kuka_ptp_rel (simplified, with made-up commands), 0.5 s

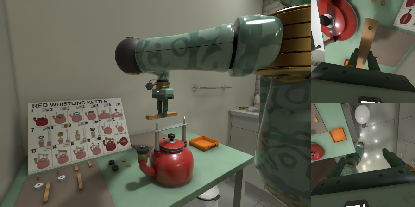R joints 164 51 -138 111 -87 108 -172, 381 -297 410, 3 0 -100, -1 -100 0, 110. L joints 96 38 -92 95 -123 109 112, 492 188 206, -2 0 -100, 100 1 -2, 27. Torso joints 391. Base. Camera -42 570 345, 83 -54 -13, -54 -84 0

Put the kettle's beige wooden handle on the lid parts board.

L: PTP_REL {A1 -12.18, A2 -8.54, A3 -1.12, A4 -16.43, A5 -2.75, A6 -12.23, A7 -2.31}
L: GRIP(23.6)
